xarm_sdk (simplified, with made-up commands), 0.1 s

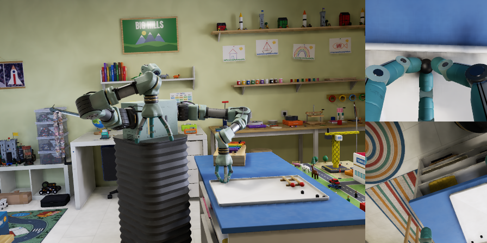R 443 -275 331, 0 0 -100, 0 100 0, 142, tips 0 -82 147, 71 41 147, -71 41 147. L 378 222 20, 0 0 -100, 10 100 0, 11, tips 0 15 147, 12 -8 147, -9 -5 146. Base. Camera 1637 -1097 557, -77 63 -11, 64 77 -5
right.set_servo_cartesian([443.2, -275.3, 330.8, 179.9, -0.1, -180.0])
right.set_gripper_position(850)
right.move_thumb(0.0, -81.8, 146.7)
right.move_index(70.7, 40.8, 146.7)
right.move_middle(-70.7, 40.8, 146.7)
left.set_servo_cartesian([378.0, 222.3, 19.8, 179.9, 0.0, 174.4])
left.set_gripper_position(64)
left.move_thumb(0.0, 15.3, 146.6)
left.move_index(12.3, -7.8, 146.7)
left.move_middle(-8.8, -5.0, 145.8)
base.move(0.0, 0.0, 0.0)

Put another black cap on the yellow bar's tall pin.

right.set_servo_cartesian([443.3, -275.4, 330.7, 180.0, -0.1, -180.0])
left.set_servo_cartesian([378.0, 222.6, 25.1, 179.9, 0.0, 174.4])
left.set_gripper_position(0)
left.move_thumb(0.0, 10.5, 145.1)
left.move_index(5.5, -3.4, 142.9)
left.move_middle(-3.5, -1.9, 143.0)
base.move(-0.1, 0.1, 0.0)
